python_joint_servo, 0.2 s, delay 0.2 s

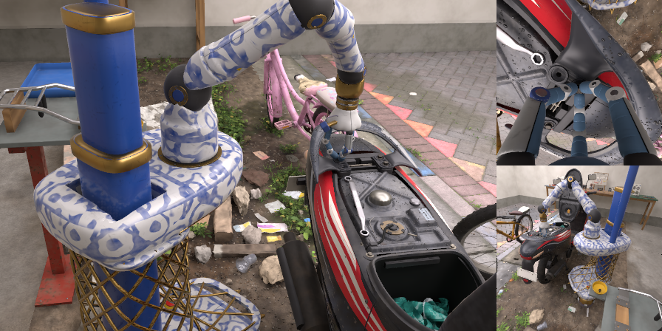R joints 69 48 51 110 -51 48 -44, 437 -219 54, 0 1 -100, 59 81 1, 7, tips 0 -12 145, 11 3 145, -9 6 146. Torso joints 478. Base. Camera -697 -799 705, 68 55 -49, 64 -77 3
arm.servo_j([1.208, 0.837, 0.889, 1.927, -0.885, 0.832, -0.768])
arm.gripper.move(0.007)
arm.move_thumb(0.000, -0.012, 0.145)
arm.move_index(0.011, 0.003, 0.145)
arm.move_middle(-0.009, 0.006, 0.146)
torso.move(0.478)
base.move(0.000, 0.000, 0.000)

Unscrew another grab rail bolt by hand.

arm.servo_j([1.310, 0.957, 1.062, 1.931, -1.055, 0.959, -1.616])
arm.gripper.move(0.000)
arm.move_thumb(0.000, -0.004, 0.141)
arm.move_index(0.001, -0.002, 0.140)
arm.move_middle(0.003, 0.000, 0.139)
torso.move(0.479)
